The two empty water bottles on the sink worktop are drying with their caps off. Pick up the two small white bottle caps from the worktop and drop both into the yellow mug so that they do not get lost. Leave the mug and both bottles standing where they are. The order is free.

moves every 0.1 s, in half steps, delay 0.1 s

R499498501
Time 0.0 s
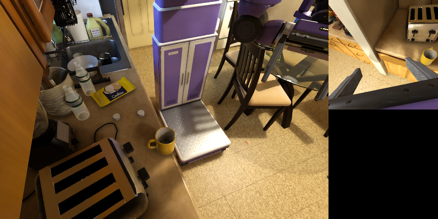C549 R579572327462571441418503557110e669578378

R486504506500502500500
R467514515501504499500
R444526524504506496500
R426538535505510494500
R418544541505512494500
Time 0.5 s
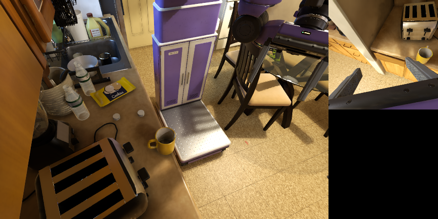C549 R568578332461574445421503561110e664576372

R415546544505512494492
R415546547505512494500e445492448
R417546548505512494484
R418546546505512494500
R419546548505512494492
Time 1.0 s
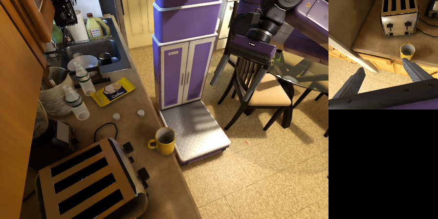C549 R544592344460579453428505569094e648572358

R418546549507512496500
R420548551506512497492
R421548549504512496500
R424548549505512494492e407508462
R424550549505512494500
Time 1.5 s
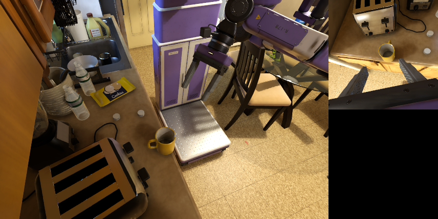C549 R522606358459583462437504577070e623570347

R424552549505512494493
R425552550505512494500
R427554549506512497497
R428556548506512497500
R428558548505512494500
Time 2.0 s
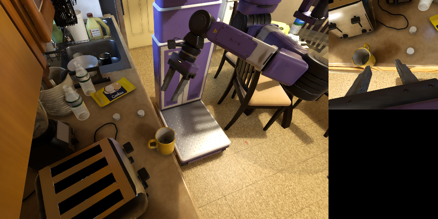C549 R501622371460587471446503584060e597575342

R429560546505512494500
R432562543506512497500
R435566540506512497500
R438570537504512496500
R446572531504510496500
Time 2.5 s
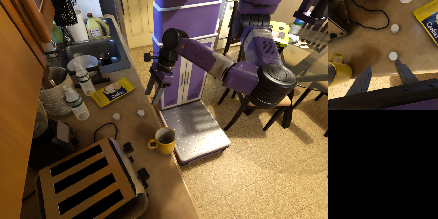C549 R482641383463591480456502590060e574585344

R457570523506510497500
R471558511504508498500
R483540503
R493520502
R500506500500500500500
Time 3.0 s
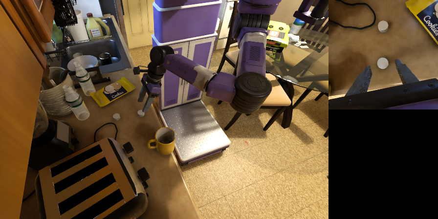C549 R475655386464592484461500592060e568593346

hold
hold
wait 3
R501494501
hold
hold
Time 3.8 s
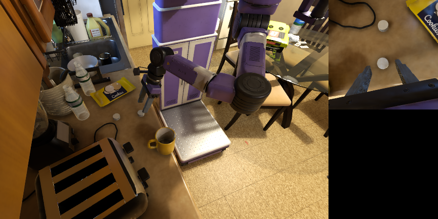C549 R475655386464592484460500592060e568593346

R501500501
R496514499
R491530495
R489534495
R490534496
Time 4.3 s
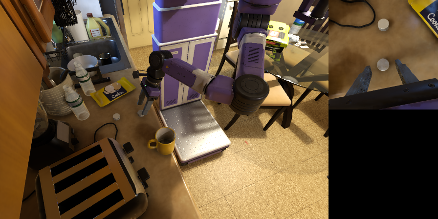C549 R473661385464592484461500592060e568596347

R491526497
R494516497
R497506500
hold
hold
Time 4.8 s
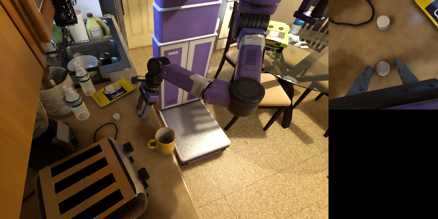C549 R472665384464592484461500592060e567599348

R500498500500500500460
R500498500500500500460
R501496501500500500460
R501496501500500500460
hold
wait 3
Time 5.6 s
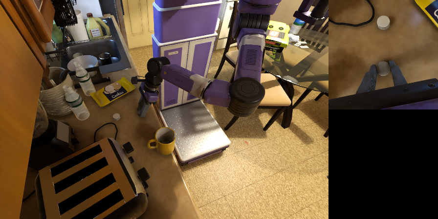C549 R471665384464592484461500592033e567599347

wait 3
R503476500
R504454496500498500500
R512434484500492500500
R520420470500488500500
R530422457500484500500
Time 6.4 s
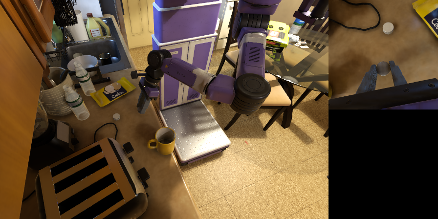C549 R474652380464592483456500590033e570591345

R539430446500482500500
R545442435500480500500
R549454428500480500500
R553466423499482499500
R554476422499482499500
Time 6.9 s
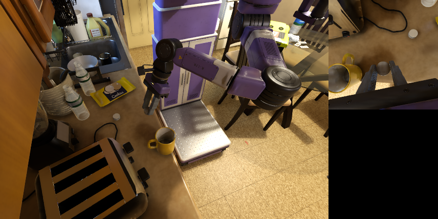C549 R486637361468592476440500580033e585583342

R555488420500480500500
R554498422500480500500
R549510431500484500500
R541516442499486499500
R530516459499490499500
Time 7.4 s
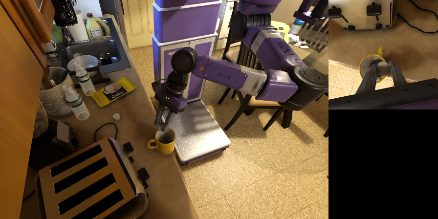C549 R500638341472592472428500569033e602584342

R518514475
R507508490
hold
R500498503
hold
hold
